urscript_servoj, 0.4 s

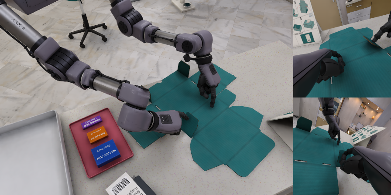R joints 36 -12 59 31 -70 -49, 628 -18 791, -2 24 -97, 60 78 18, 0, tips 33 78 95, 27 112 121, 5 41 64, -11 37 59, -27 36 55. L joints 31 -2 68 15 -70 0, 628 192 777, -16 -27 -95, -99 10 14, 0, tips 32 -78 94, 27 -113 120, 5 -40 64, -11 -37 59, -27 -36 55. Torso joints 430. Base. Camera 884 -402 1487, -45 48 -75, 77 64 -6
servoj([0.6312, -0.2159, 1.0271, 0.5474, -1.2139, -0.8638]) # right
rq_move(255) # right
set_thumb([0.033, 0.078, 0.095]) # right
set_index([0.027, 0.112, 0.121]) # right
set_middle([0.005, 0.041, 0.064]) # right
set_ring([-0.011, 0.037, 0.059]) # right
set_little([-0.027, 0.036, 0.055]) # right
servoj([0.5388, -0.0311, 1.1835, 0.2588, -1.2302, -0.0004]) # left
rq_move(255) # left
set_thumb([0.032, -0.078, 0.094]) # left
set_index([0.027, -0.113, 0.120]) # left
set_middle([0.005, -0.040, 0.064]) # left
set_ring([-0.011, -0.037, 0.059]) # left
set_little([-0.027, -0.036, 0.055]) # left
set_torso([0.430])
set_base([0.000, 0.000, 0.0000])

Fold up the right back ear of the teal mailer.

servoj([0.6834, -0.2231, 0.8080, 0.6229, -1.0568, -0.9617]) # right
set_thumb([0.033, 0.078, 0.094]) # right
set_index([0.027, 0.111, 0.121]) # right
set_little([-0.026, 0.035, 0.055]) # right
servoj([0.5567, -0.0131, 1.1829, 0.2646, -1.2910, 0.0089]) # left
set_thumb([0.033, -0.078, 0.095]) # left
set_index([0.026, -0.102, 0.124]) # left
set_middle([0.005, -0.040, 0.065]) # left
set_little([-0.026, -0.035, 0.055]) # left
set_base([0.000, 0.000, -0.0003])
